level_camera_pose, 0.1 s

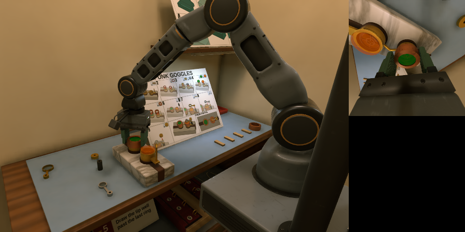R -123 350 669, 0 100 0, -97 0 23, 54. Base. Camera 1291, 1 36 93, 100 -3 0
R469588417500600500403500523054 B500500500

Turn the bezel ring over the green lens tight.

R469588417500600500428500570042
